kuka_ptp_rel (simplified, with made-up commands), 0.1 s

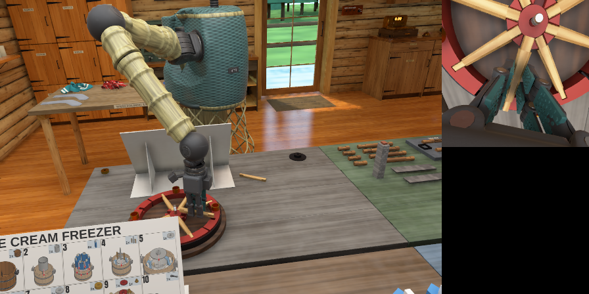R joints 120 48 19 95 -68 -47 -17, 715 -501 77, -4 -3 -100, -67 74 0, 15. Torso joints 745. Base. Camera 1482 -850 696, -78 46 -43, 53 85 -5

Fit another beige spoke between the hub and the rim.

PTP_REL {A1 -0.09, A2 -0.02, A3 -0.02, A4 -0.01, A5 -0.02, A6 0.11, A7 0.02}
GRIP(9.6)
